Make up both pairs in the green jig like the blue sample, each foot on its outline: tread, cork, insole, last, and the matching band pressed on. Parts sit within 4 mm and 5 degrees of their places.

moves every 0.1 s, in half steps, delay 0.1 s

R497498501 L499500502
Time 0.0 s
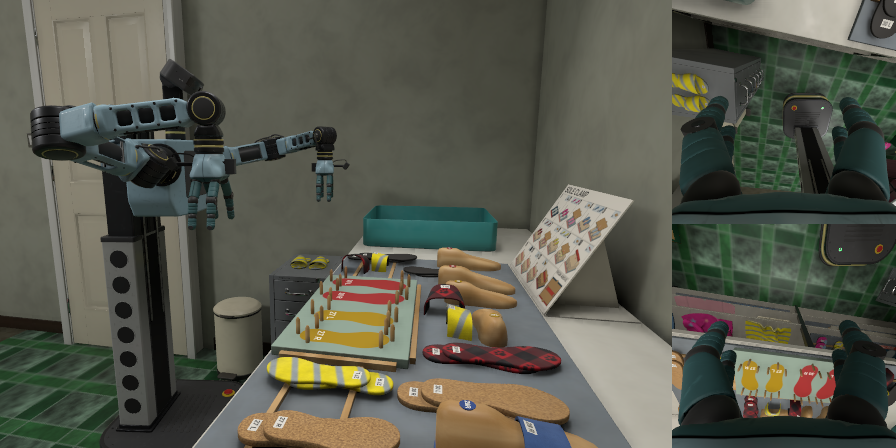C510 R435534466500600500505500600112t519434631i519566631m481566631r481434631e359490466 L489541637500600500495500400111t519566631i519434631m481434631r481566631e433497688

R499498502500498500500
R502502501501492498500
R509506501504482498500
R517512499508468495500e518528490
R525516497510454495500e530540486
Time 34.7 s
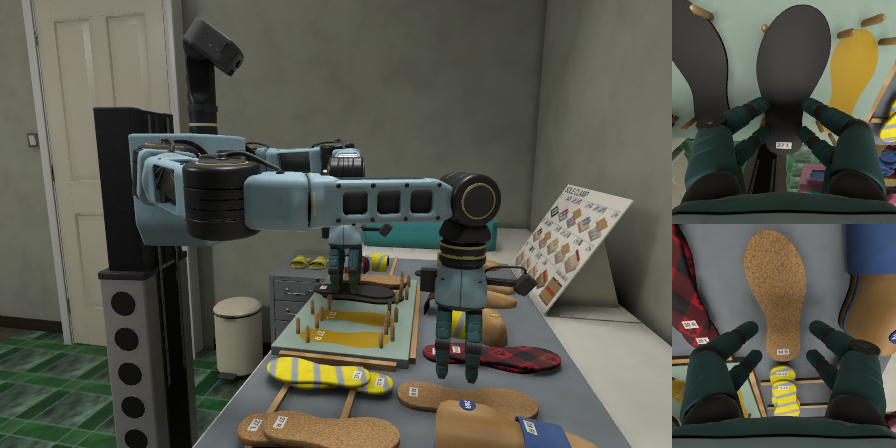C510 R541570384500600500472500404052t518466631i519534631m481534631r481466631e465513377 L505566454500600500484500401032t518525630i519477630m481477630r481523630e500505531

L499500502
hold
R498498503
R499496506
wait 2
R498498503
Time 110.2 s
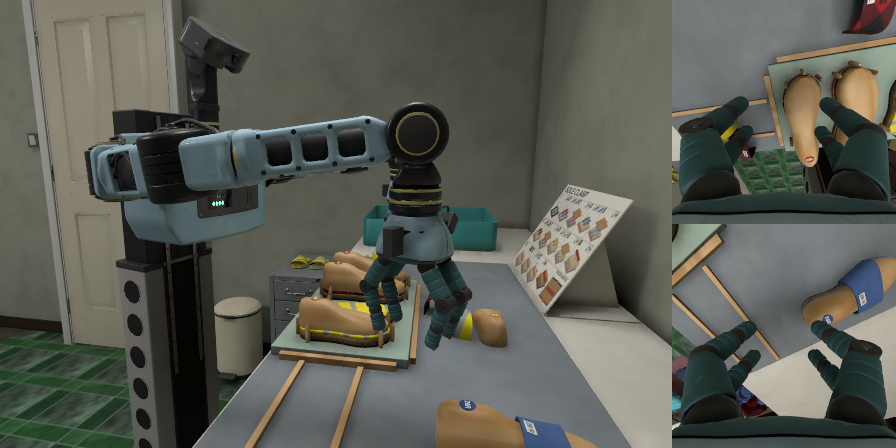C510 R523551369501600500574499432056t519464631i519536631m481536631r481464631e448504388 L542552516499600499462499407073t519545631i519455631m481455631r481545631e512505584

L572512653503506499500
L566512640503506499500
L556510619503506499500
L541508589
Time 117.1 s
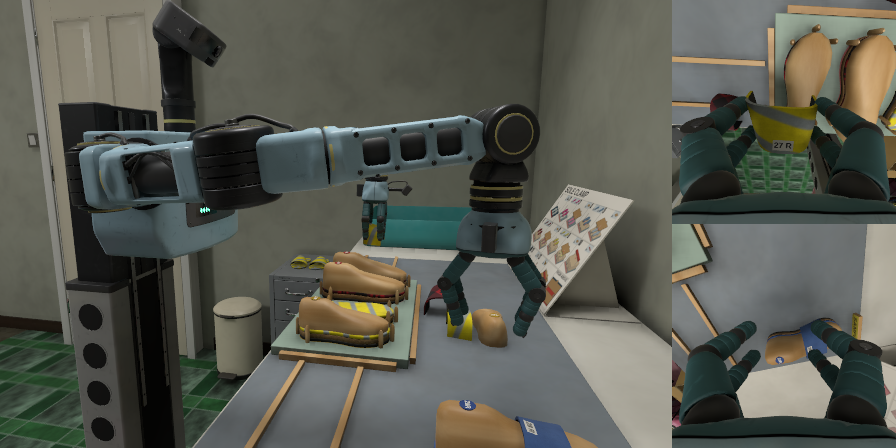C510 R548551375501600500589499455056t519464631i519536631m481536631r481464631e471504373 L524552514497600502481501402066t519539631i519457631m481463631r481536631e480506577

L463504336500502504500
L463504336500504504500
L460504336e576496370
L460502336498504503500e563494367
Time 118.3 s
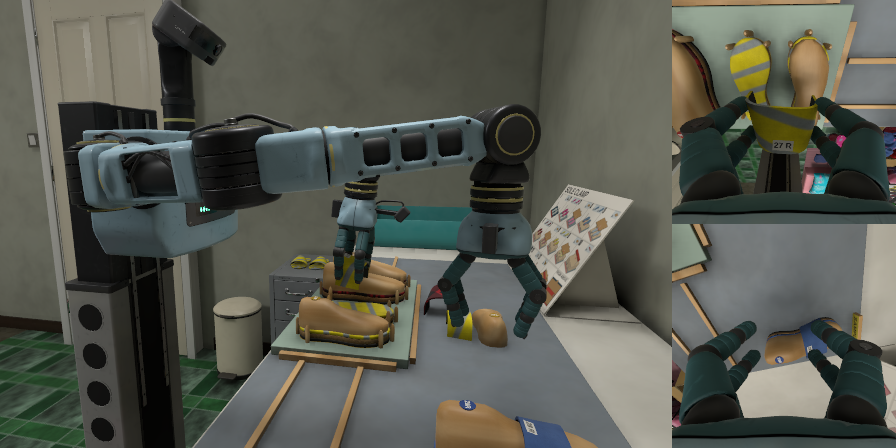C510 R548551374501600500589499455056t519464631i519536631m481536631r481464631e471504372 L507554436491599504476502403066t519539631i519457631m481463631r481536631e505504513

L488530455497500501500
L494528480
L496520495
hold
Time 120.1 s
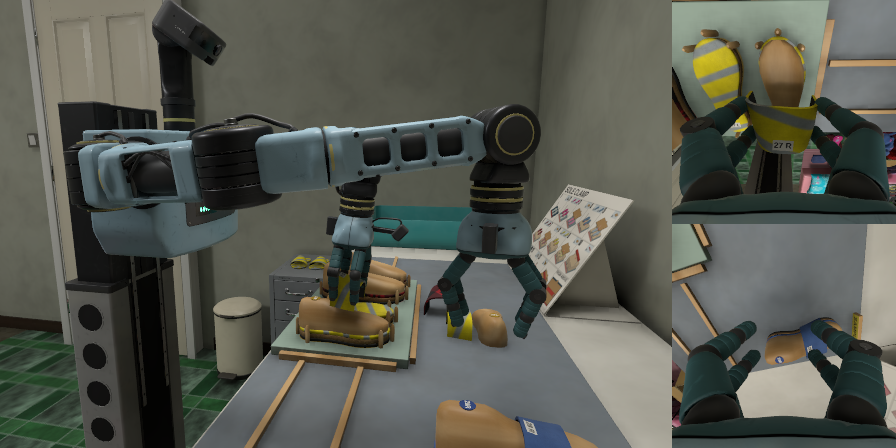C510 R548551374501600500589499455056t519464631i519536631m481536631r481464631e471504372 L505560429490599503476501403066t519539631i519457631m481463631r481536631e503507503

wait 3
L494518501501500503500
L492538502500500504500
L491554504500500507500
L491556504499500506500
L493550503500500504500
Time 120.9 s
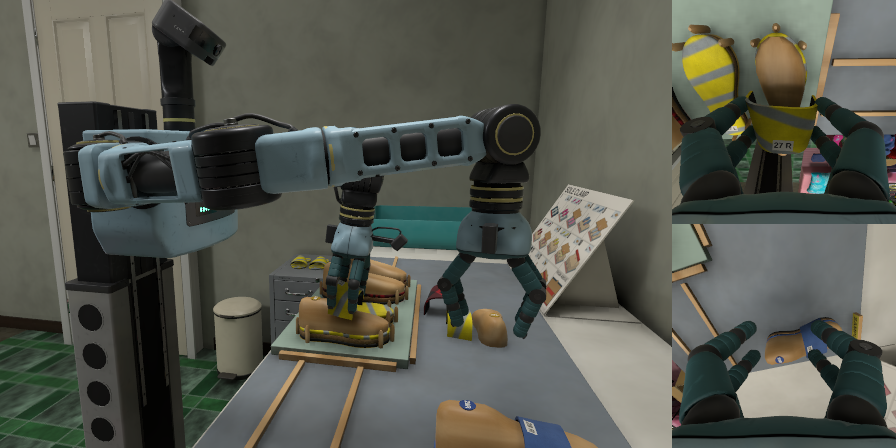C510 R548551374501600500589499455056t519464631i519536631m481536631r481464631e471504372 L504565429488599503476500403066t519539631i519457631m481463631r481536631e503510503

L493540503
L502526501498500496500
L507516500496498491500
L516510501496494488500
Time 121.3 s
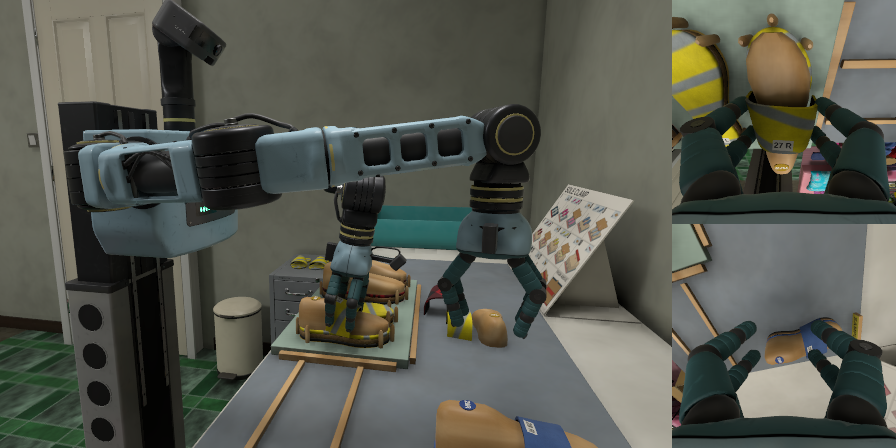C510 R548551374501600500589499455056t519464631i519536631m481536631r481464631e471504372 L504572429486599503476500403066t519539631i519457631m481463631r481536631e503513503

L519506500496492488500
L522504499496488488500
L520502498496488491500
L513502498497490493500
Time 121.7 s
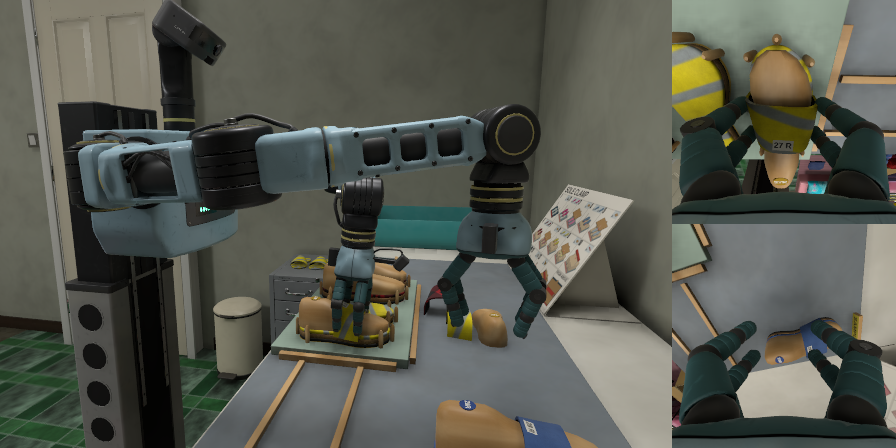C510 R548551374501600500589499455056t519464631i519536631m481536631r481464631e471504372 L507574428493600501480499402066t519539631i519457631m481463631r481536631e503513504

L504502500
L500510500
L499518502
L499524502
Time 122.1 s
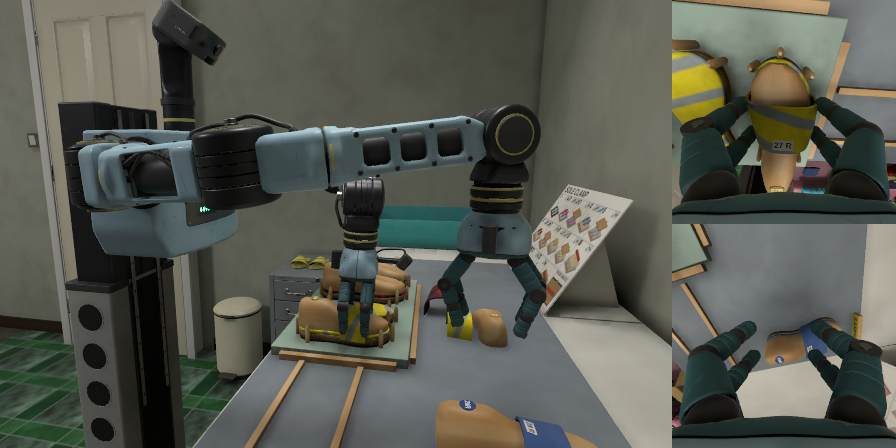C510 R548551374501600500589499455056t519464631i519536631m481536631r481464631e471504372 L509574428495600499484499401066t519539631i519457631m481463631r481536631e503513504

L499526502
L499526502
L499526502502500501500
hold
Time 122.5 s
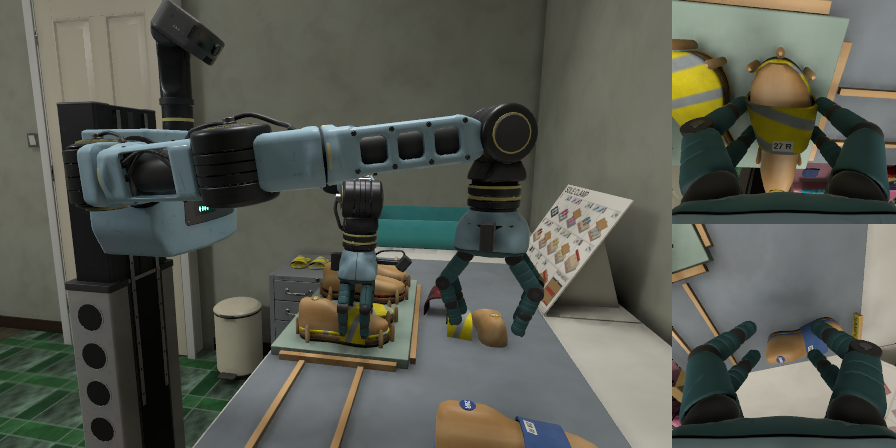C510 R547550375501600500589499455056t519464631i519536631m481536631r481464631e471504373 L509575428496600499485498401066t519539631i519457631m481463631r481536631e503514504

L499522502
L499512502
L499500502
L499492502
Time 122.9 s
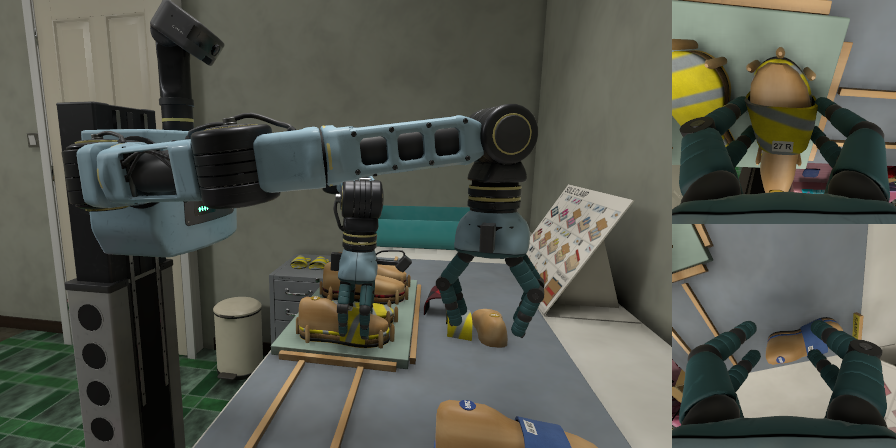C510 R547551374501600500589499455056t519464631i519536631m481536631r481464631e471504373 L509575428496600500485499401066t519539630i519457631m481463631r481536631e503514504

L499484502
L499482502
hold
hold
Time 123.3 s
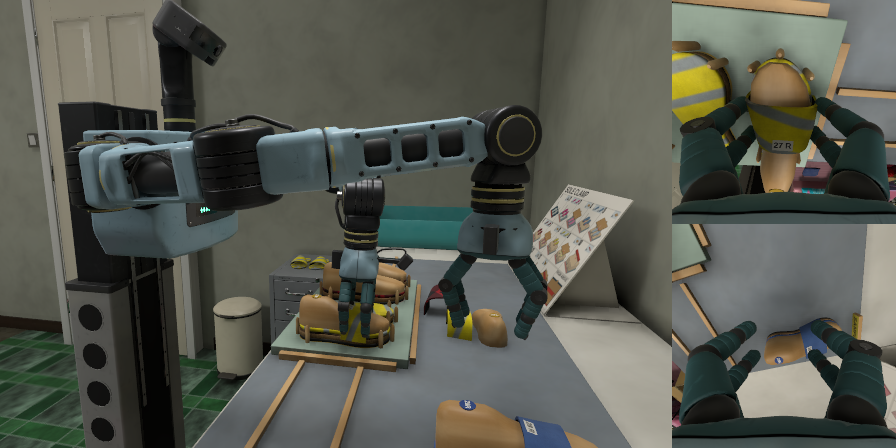C510 R548551374500600500589500455056t519464631i519536631m481536631r481464631e471504373 L509574428496600500485499401066t519539630i519457631m481463631r481536631e503513504

hold
hold
hold
hold
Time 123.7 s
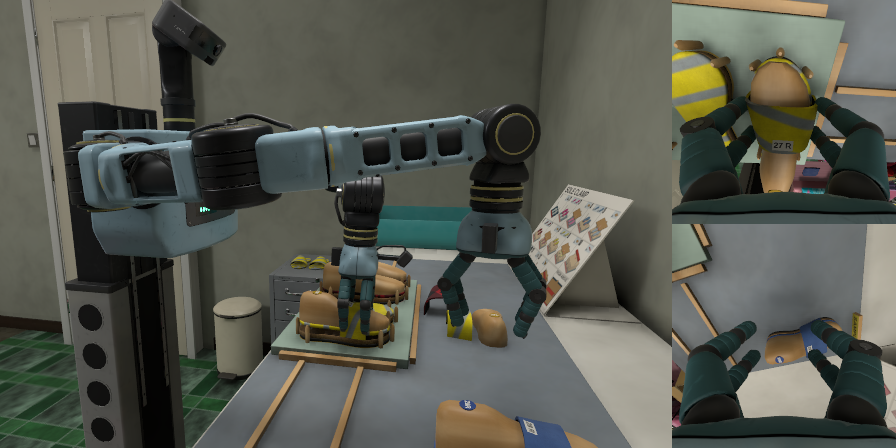C510 R548551374501600500589500455056t519464631i519536631m481536631r481464631e471504372 L509573428496600500485499401066t519539630i519457631m481463631r481536631e503512504

L498504503
L499510502
L501510503
L499506502t500482498i500528496m500526495r500475495
Lt500494500i500510500m500509499r500491499
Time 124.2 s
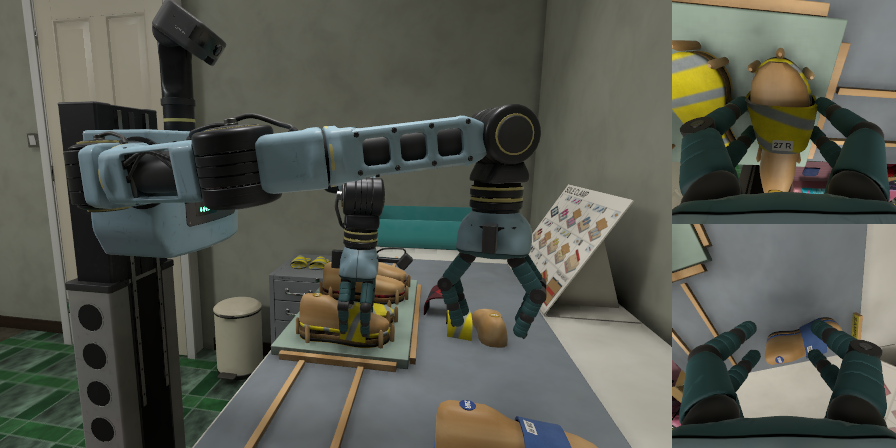C510 R548551374501600500589499455056t519464631i519536631m481536631r481464631e471504372 L509574428496600500484499401066t519539630i519457631m481463631r481536631e503513504

L499496502t500501500i500499500m500499500r500501500
L501480503t500503500i500497500m500497500r500503500
L501458506500498500500t500504500i500496500m500496500r500504500
L507426511500492500500
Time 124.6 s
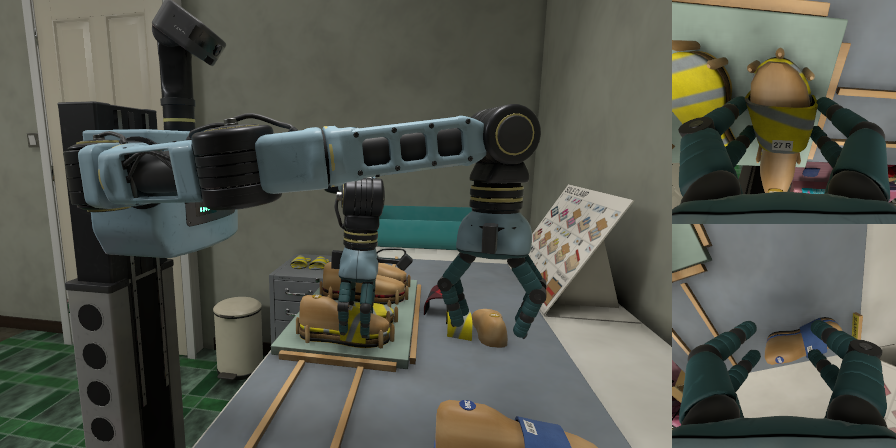C510 R548551374501600500589500455056t519464631i519536631m481536631r481464631e471504372 L509574428496600500485499401070t519541631i519455631m481461631r481538631e503513504

L520406522500482500500i500499500m500496500r500506500
L549408547500458500500i500503500
L578428572501432498500t500505500i500498500m500493500r500508500
L601458591501414498500t500509501i500493500m500489500r500511500
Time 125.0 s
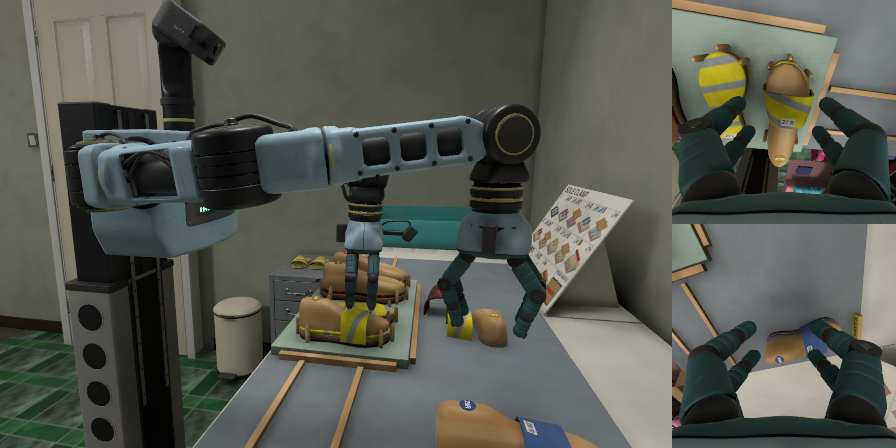C510 R548551374501600500589499455056t519464631i519536631m481536631r481464631e471504372 L512561430496600499494499400075t519544631i519453631m481458631r481543631e504507507

L613482603502404497500i500493500
L616498605502400497500t500505500
L617506608504400498500
L615510607504400498500
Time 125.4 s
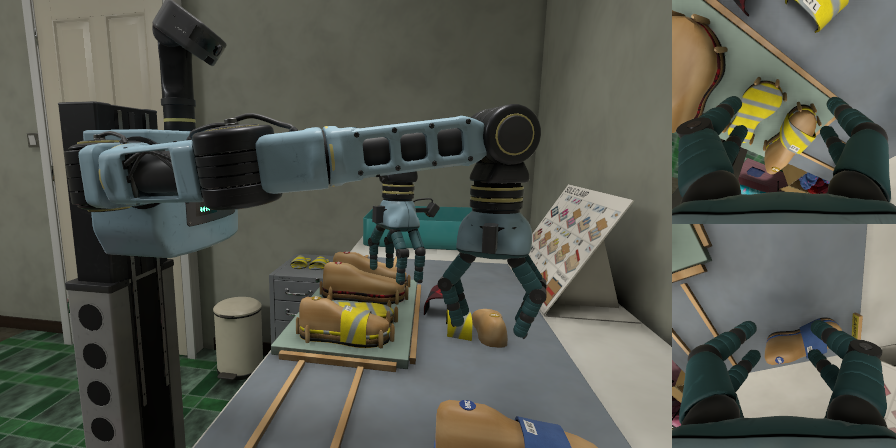C510 R548551374501600500589499455056t519464631i519536631m481536631r481464631e471504372 L530556446498600498545499411089t519553631i519448631m481448631r481552631e506504519

L614512604504400498500
L609518598504406498500
L598524589504414498500
L571536568504438498500
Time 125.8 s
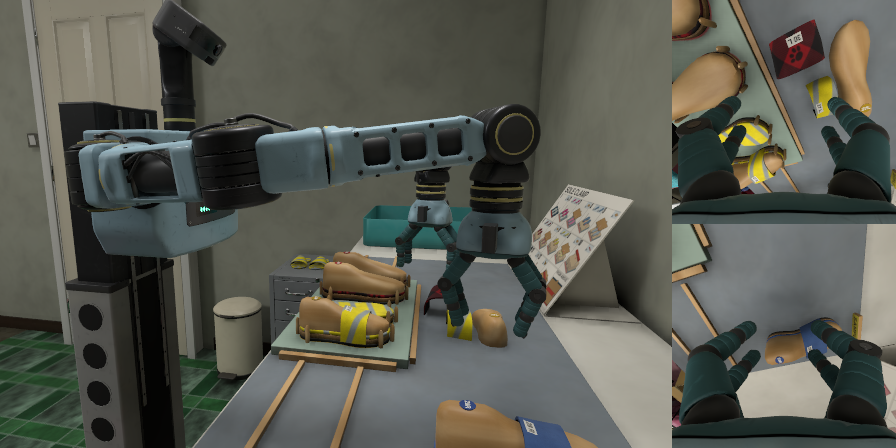C510 R548551374501600500589499455056t519464631i519536631m481536631r481464631e471504372 L550558463499600499586500449090t519553631i519447631m481447631r481553631e506505526

L544544543501462498500
L519544519501482498500
L507534507
L499520502
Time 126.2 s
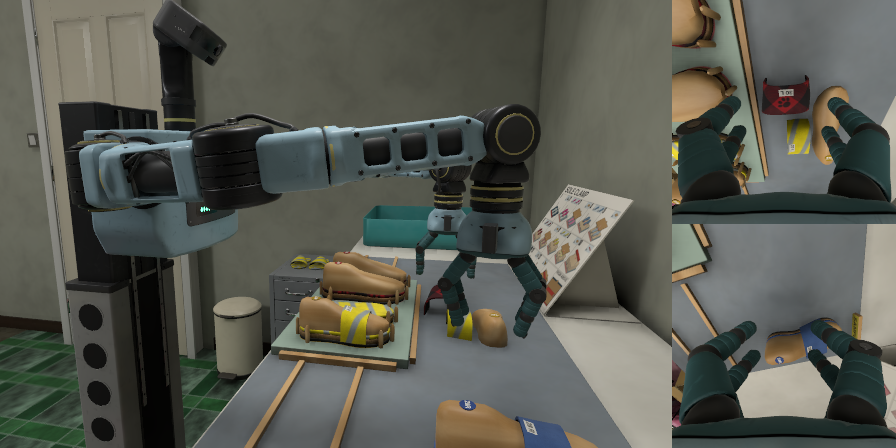C510 R548551374501600500589499455056t519464631i519536631m481536631r481464631e471504372 L560564472499600500597501476090t519553631i519447631m481447631r481553631e506508527

L497510501
hold
hold
L497500501
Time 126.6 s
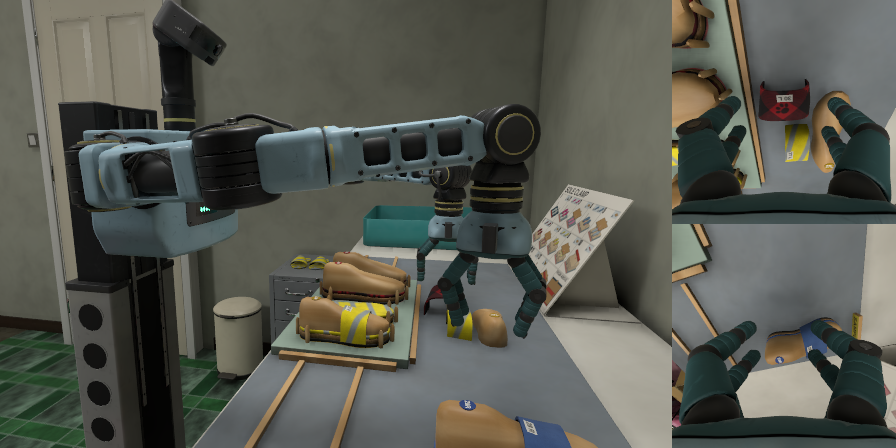C510 R548551374501600500589499455056t519464631i519536631m481536631r481464631e471504372 L560567472500600500597500477090t519553631i519447631m481447631r481553631e506509527

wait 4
L496498500
hold
hold
hold
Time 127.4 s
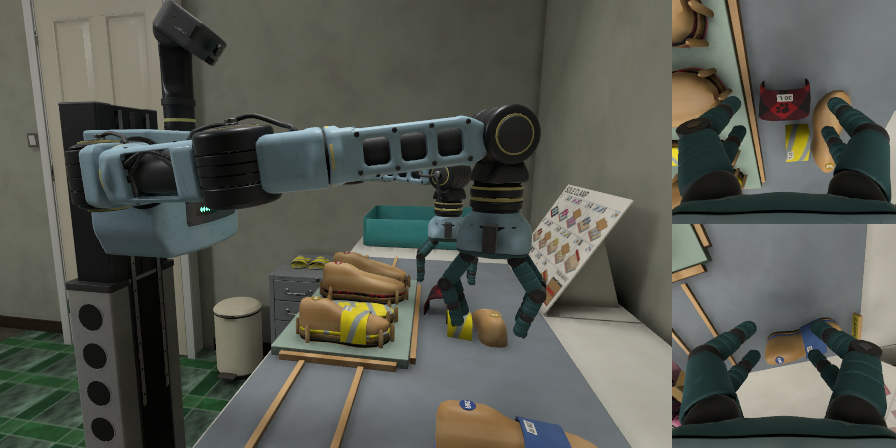C510 R548551374501600500589499455056t519464631i519536631m481536631r481464631e471504372 L560567471500600500597500477090t519553631i519447631m481447631r481553631e506509527

L497522501
L497546501
L497564501
L497568501
L497554501
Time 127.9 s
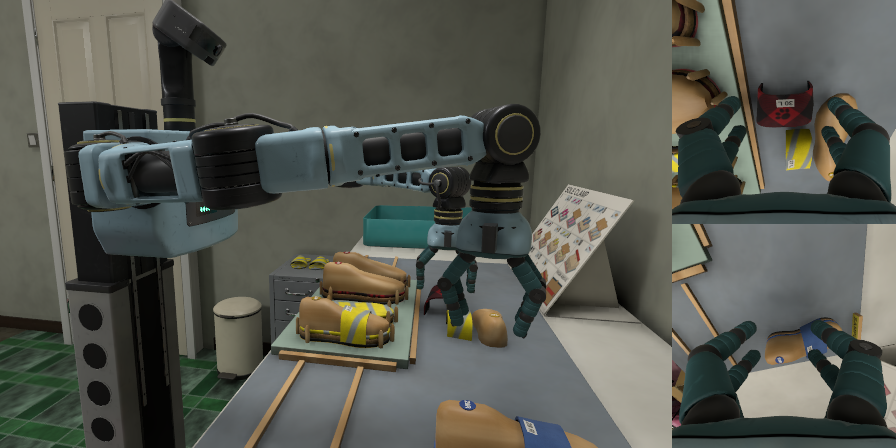C510 R548551374501600500589499455056t519464631i519536631m481536631r481464631e471504372 L560573471500600500597500477090t519553631i519447631m481447631r481553631e506512526

L497536501t500494500i500505500m500505500r500494500
L497520501t500488500i500512500m500511500r500488500
Lt500488500m500511500r500488500
Lt500488500i500511500m500511500r500488500
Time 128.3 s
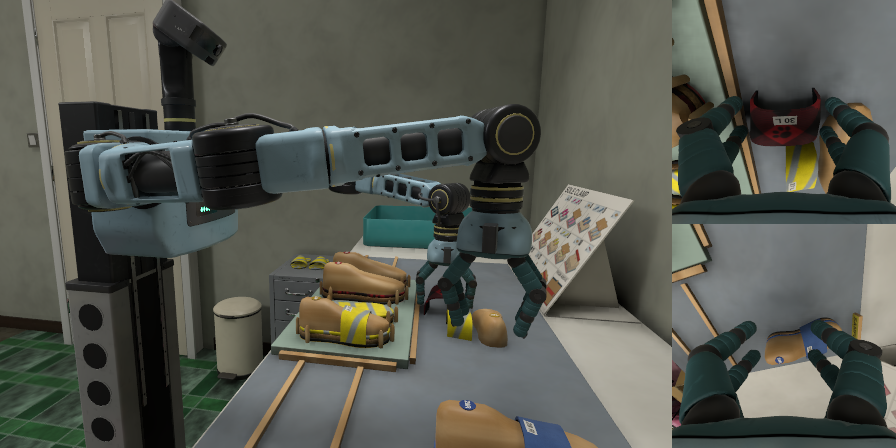C510 R548551374501600500589499455056t519464631i519536631m481536631r481464631e471504372 L560580471500600500597500477081t519548631i519451631m481451631r481549631e506515525

Lt500501500i500511500m500498500r500501500
Lt500493500i500511500m500513500r500487500
L497498501500498500500t500484498i500523497m500527498r500473498
L496482500t500475496i500533493m500538494r500461493
L492460497500496500500i500533493
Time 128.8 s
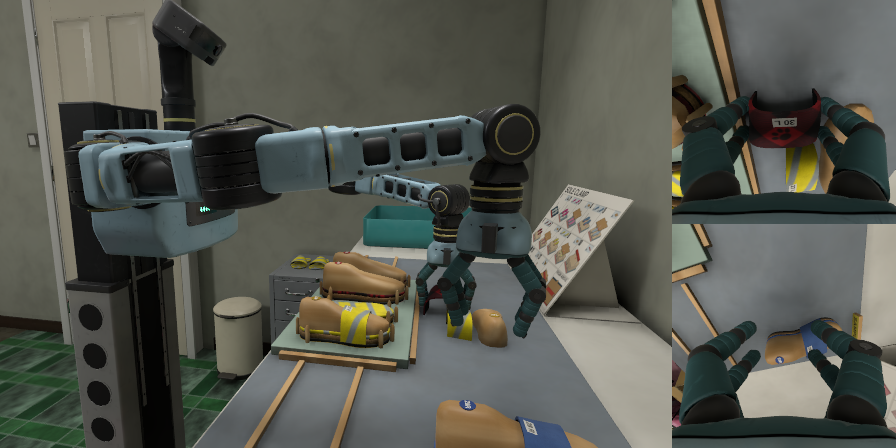C510 R548551374501600500589499455056t519464631i519536631m481536631r481464631e471504372 L560581471500600500597500477067t519542631i519459631m481453631r481546631e506515525

L481426493501486498500m500538494
L465402485503472499500i500534493r500464494
L440392472504448500500
L415398459506428501500
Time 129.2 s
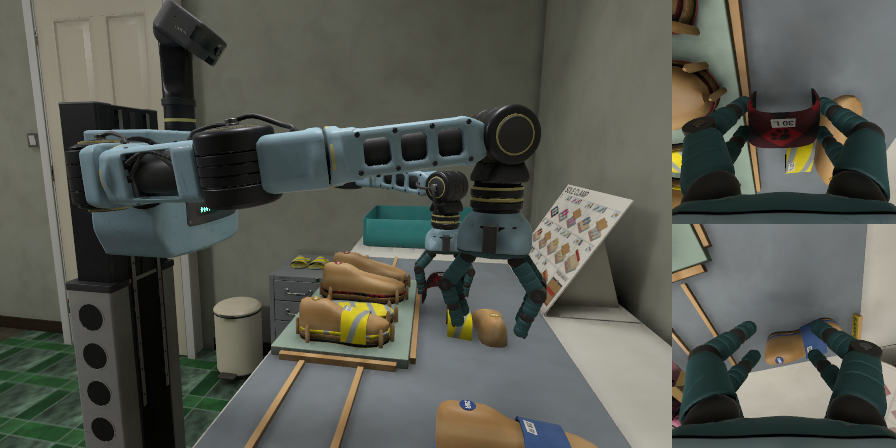C510 R548551374501600500589500455056t519464631i519536631m481536631r481464631e471504372 L557571470500600500599500484065t519541631i519459631m481453631r481545631e506511527

L393418448508410503500
L380436442507398504500e500466486
L373452440509390505500e498472480
L370462441507388507500e499476476
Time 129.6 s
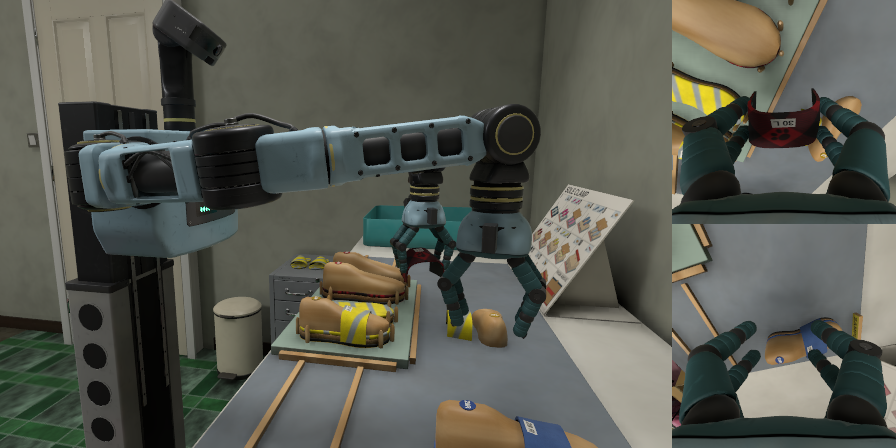C510 R548551374500600500589500455056t519464631i519536631m481536631r481464631e471504372 L542557462499600504596500529065t519541631i519459631m481453631r481545631e506504528

L379470444506398509500
L396476452505412508500
L422482463503434507500
L445488475501452506500
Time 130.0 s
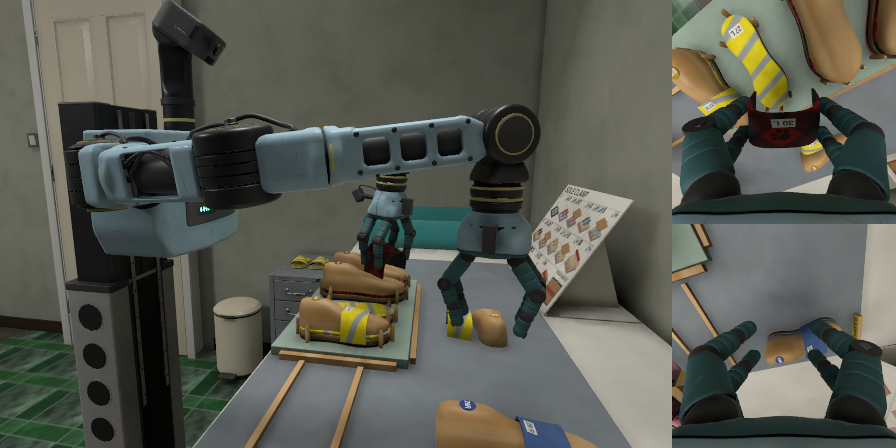C510 R548551374501600500589500455056t519464631i519536631m481536631r481464631e471504372 L522551453494600505563500578065t519541631i519459631m481453631r481545631e506500524

L468492487
hold
hold
L497500501500498500500
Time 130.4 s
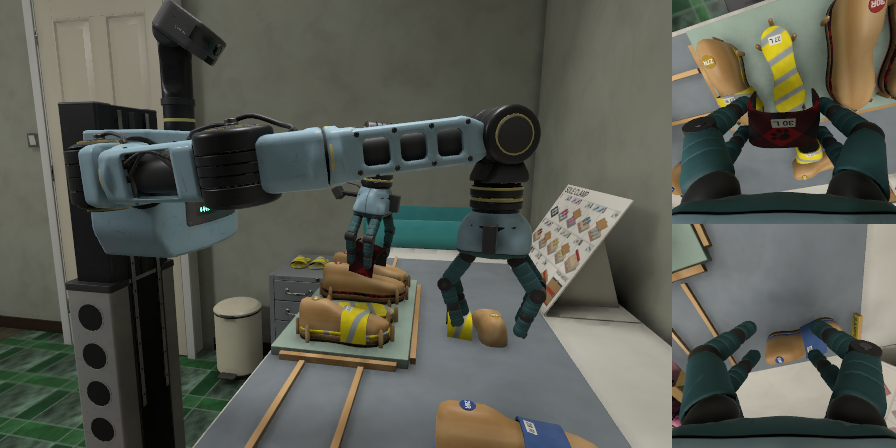C510 R548551374501600500589500455056t519464631i519536631m481536631r481464631e471504372 L516550450491599504546501589065t519541631i519459631m481453631r481545631e506500522

hold
hold
hold
B500504504
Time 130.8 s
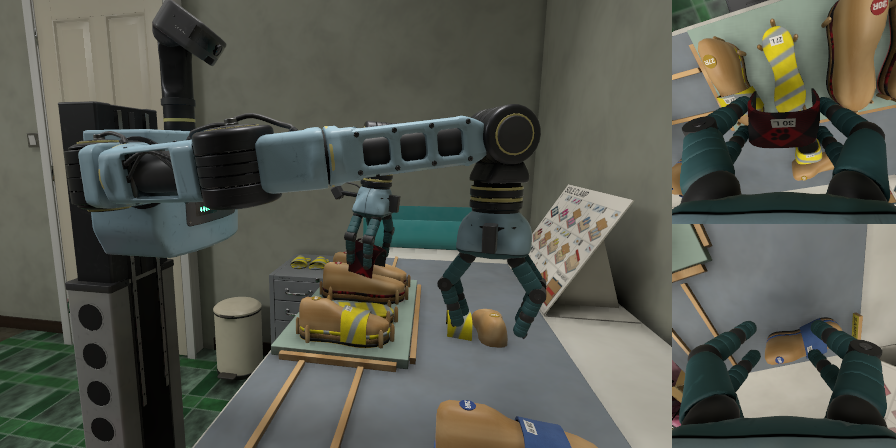C510 R548551374501600500589499455056t519464631i519536631m481536631r481464631e471504372 L515550449490599504545500589065t519541631i519459631m481453631r481545631e506500522

B502514518
L499498506 B503527536
B504539551
B504546560
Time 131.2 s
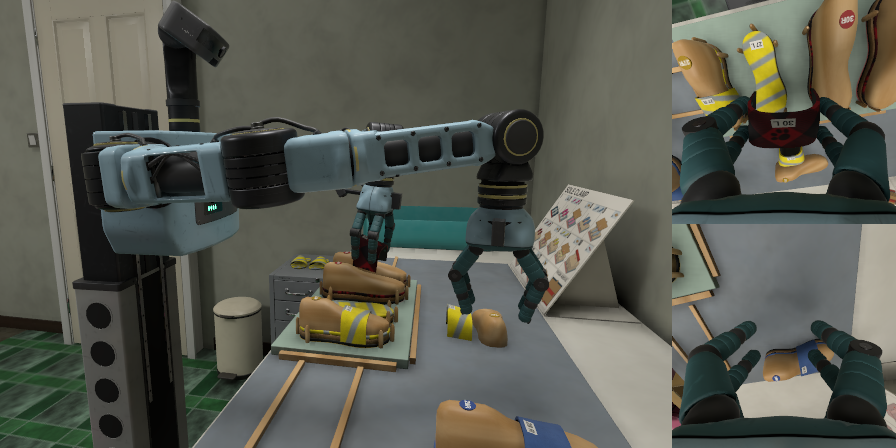C510 R556551391501600501592500462056t519464631i519536631m481536631r481464631e478504381 L519550463490599504538500592065t519541631i519459631m481453631r481545631e504500533

B504547562
B503543556
B503534544
B502520527
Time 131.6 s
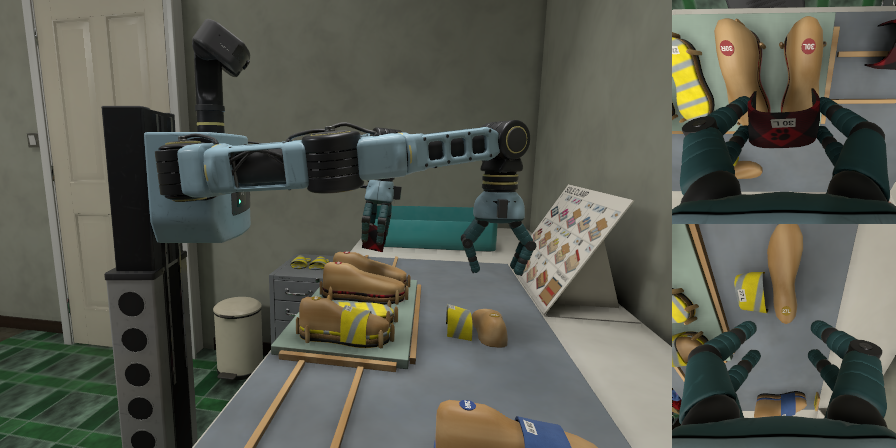C510 R573551439500600500598500478056t519464631i519536631m481536631r481464631e497504414 L523550504490599501522501598065t519541631i519459631m481453631r481545631e497500568

hold
hold
hold
hold
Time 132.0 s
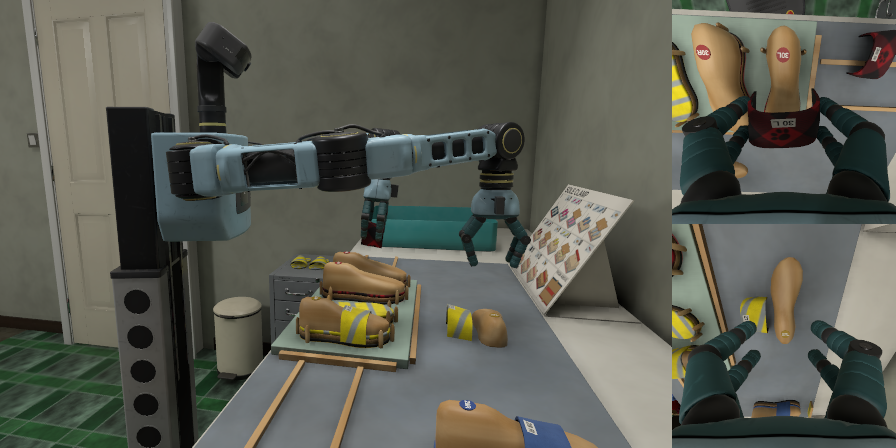C510 R575551445501600500598500481056t519464631i519536631m481536631r481464631e501504423 L523549508490599502519500598065t519541631i519459631m481453631r481545631e494500576

hold
hold
hold
hold
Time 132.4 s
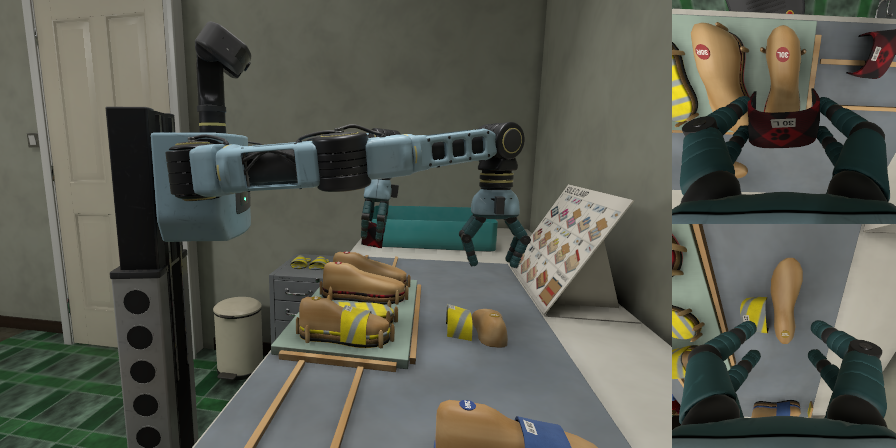C510 R575551446501600500598499482056t519464631i519536631m481536631r481464631e501504423 L523550509490599501519501598065t519541631i519459631m481453631r481545631e494500576

hold
hold
hold
hold
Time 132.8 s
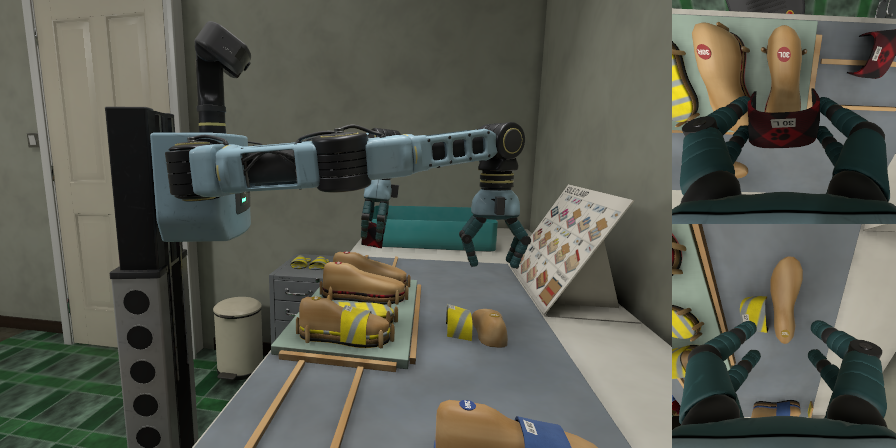C510 R575551446501600500598499481056t519464631i519536631m481536631r481464631e501504423 L523550509490599501519500598065t519541631i519459631m481453631r481545631e494500576

hold
R497506501 L494520501
R497514501 L492542502
R497522501 L488568504499500497500
R497524501 L488582504
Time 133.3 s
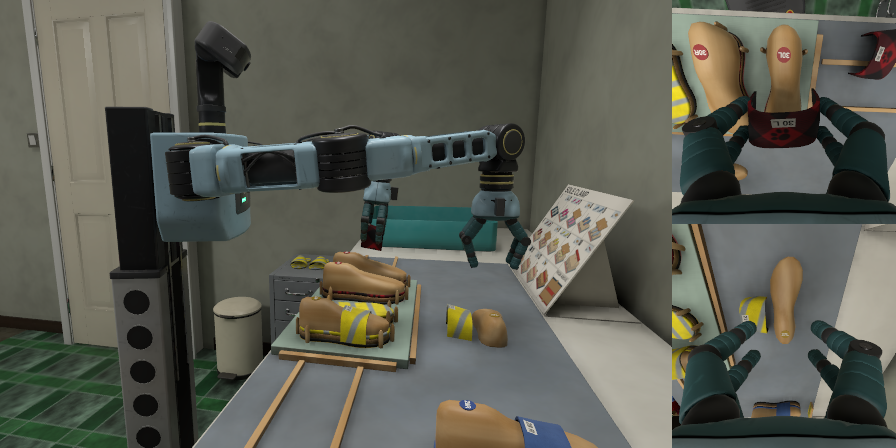C510 R575552446501600500598500481056t519464631i519536631m481536631r481464631e501504423 L523552509490599501519500598065t519541631i519459631m481453631r481545631e494501577

R496526500 L488584504
R496526500 L488572504
R497528501 L489556503498500499500
R497526501 L493542503499500497500
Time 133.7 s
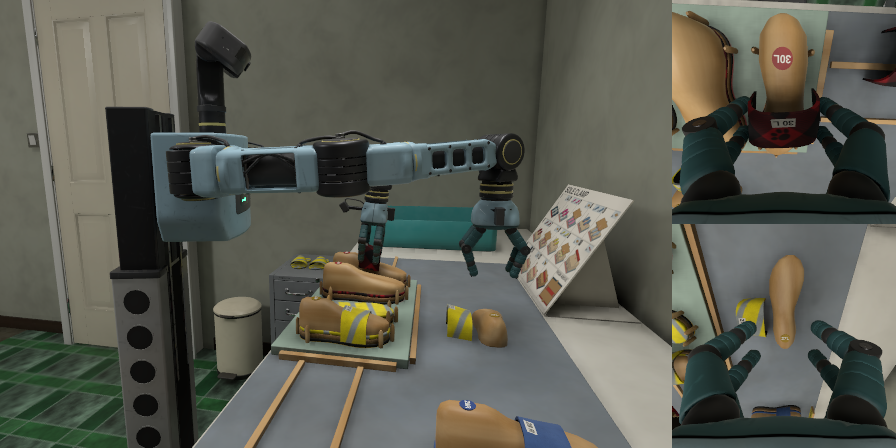C510 R575556445500600500598500481056t519464631i519536631m481536631r481464631e501506422 L521566510491600501519500598065t519541631i519459631m481453631r481545631e494507578

R497526501 L503528499499502494500
R497526501 L511518497499504490500
R497528501 L518512494498506487500
R497528501 L522508495497508486500
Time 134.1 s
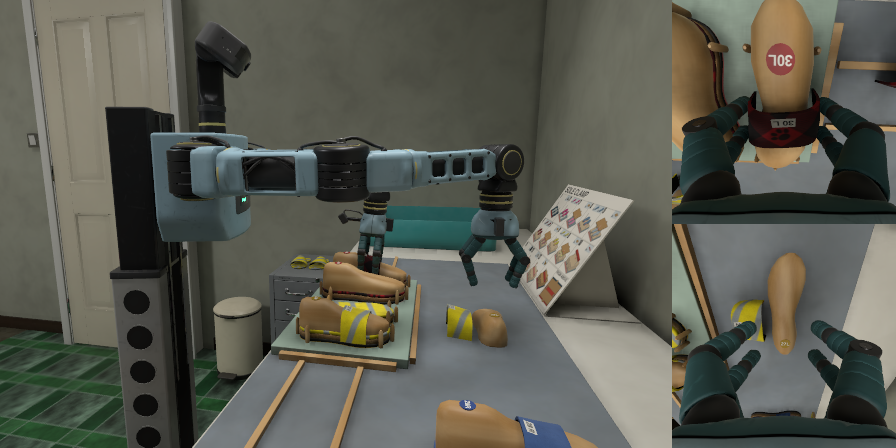C510 R575561445500600500598500481056t519464631i519536631m481536631r481464631e501508422 L522572510493600501520501598065t519541631i519459631m481453631r481545631e494509579

R497526501 L524506496497512486500
R497526501 L522504495497512489500
R497526501 L514502497
R496526500 L507504500
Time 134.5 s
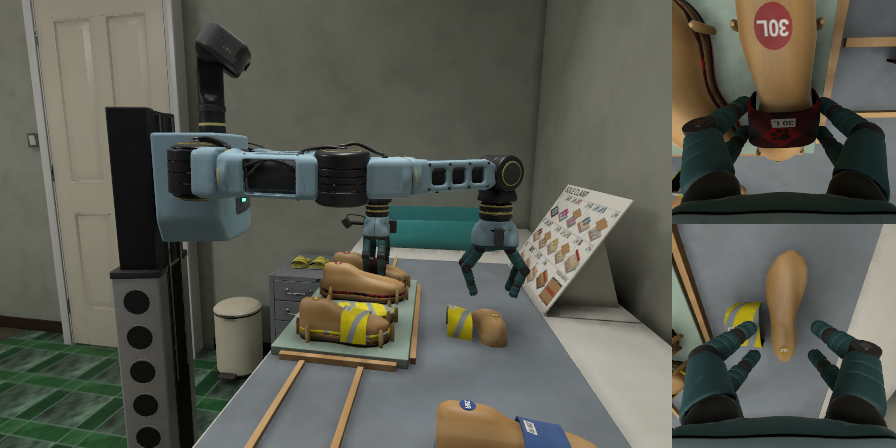C510 R575566445500600500598500481056t519464631i519536631m481536631r481464631e501510422 L526573509500600500525500597065t519541631i519459631m481453631r481545631e494509578

R496520500 L502510501499502497500
R496514500 L499518502
R497508501 L497522501
L497526501
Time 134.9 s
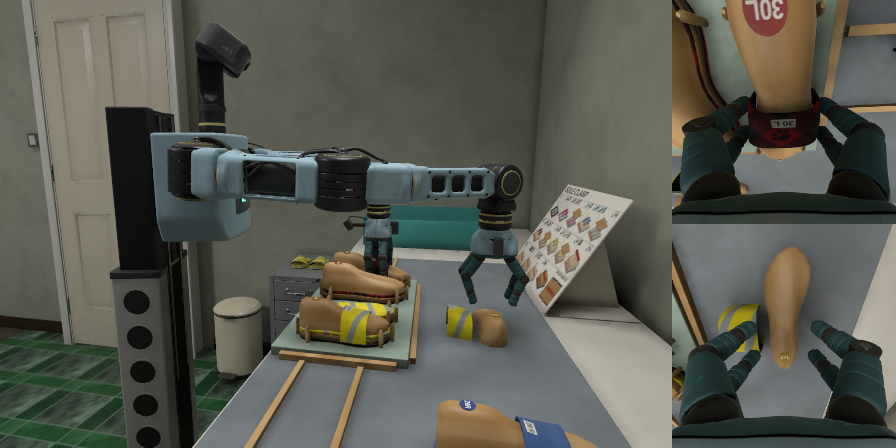C510 R575569445501600500598499481056t519464631i519536631m481536631r481464631e501512422 L527574508502600499527500596065t519541630i519459631m481453631r481545631e494510578

L497526501
hold
hold
hold
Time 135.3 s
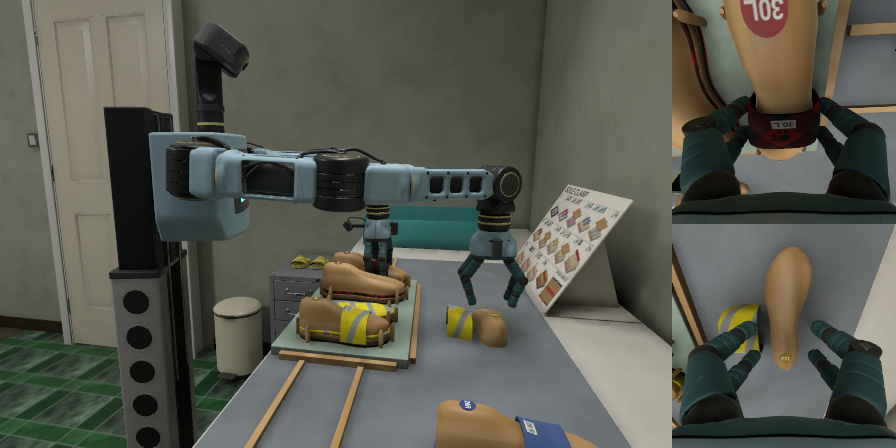C510 R575570445501600500598499481056t519464631i519536631m481536631r481464631e501512423 L527574508503600499527500596065t519541630i519459631m481453631r481545631e494510578

R500500500 L499512502
L499500502
L499490502
L497484501
L496482502500500500500
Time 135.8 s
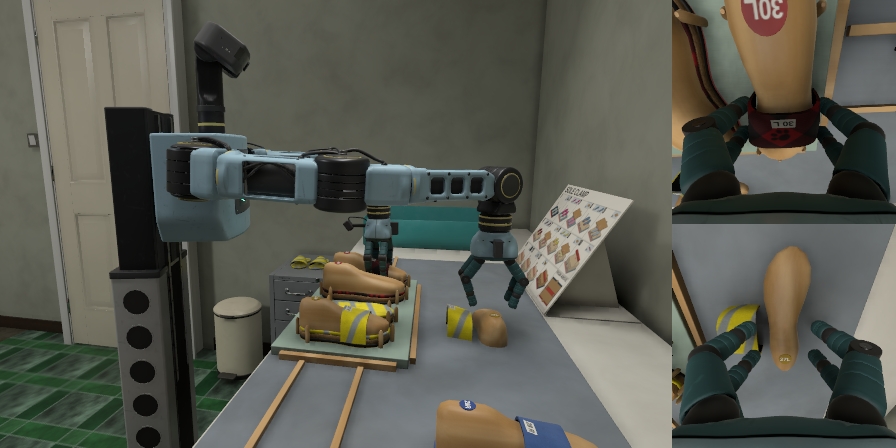C510 R575570445501600500598500481056t519464631i519536631m481536631r481464631e501513423 L527574508502600499528500596065t519541630i519459631m481453631r481545631e494510578

L496484502
hold
hold
hold
